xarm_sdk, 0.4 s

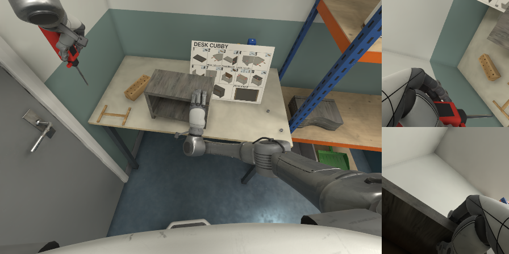R 680 -87 996, 96 -26 1, -1 0 100, 11, tips 17 41 131, 26 67 138, 10 68 139, -11 69 131. L 648 318 1254, 9 53 -85, -98 21 3, 35, tips 14 -24 134, 25 -76 136, 7 -76 135, -10 -75 131. Base. Head -5 56. Camera 129 -4 1574, 55 -5 -83, -9 -100 0
right.set_servo_cartesian([680.0, -86.6, 996.4, 89.3, -0.1, 74.7])
right.set_gripper_position(89)
right.move_thumb(17.2, 40.8, 131.4)
right.move_index(26.1, 67.4, 137.6)
right.move_middle(9.9, 68.2, 138.7)
right.move_ring(-11.3, 69.4, 131.1)
left.set_servo_cartesian([647.7, 317.8, 1253.6, 177.7, 32.1, -103.5])
left.set_gripper_position(289)
left.move_thumb(14.3, -24.1, 133.6)
left.move_index(25.0, -75.7, 135.7)
left.move_middle(6.7, -75.6, 134.7)
left.move_ring(-10.3, -75.2, 131.3)
base.move(0.0, 0.0, 0.0)
head.move(-5.1, 55.9)

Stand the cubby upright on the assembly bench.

right.set_servo_cartesian([679.1, -87.4, 996.1, 89.2, -0.1, 74.7])
right.set_gripper_position(93)
right.move_thumb(17.1, 39.5, 131.5)
right.move_index(26.2, 68.4, 137.7)
right.move_middle(10.8, 69.2, 138.7)
right.move_ring(-11.3, 70.5, 131.2)
left.set_servo_cartesian([646.7, 317.1, 1254.8, 177.8, 32.2, -103.5])
left.set_gripper_position(167)
left.move_thumb(30.3, -75.1, 108.6)
left.move_index(21.8, -44.7, 123.7)
left.move_middle(6.4, -59.7, 127.8)
left.move_ring(-11.1, -66.2, 128.3)
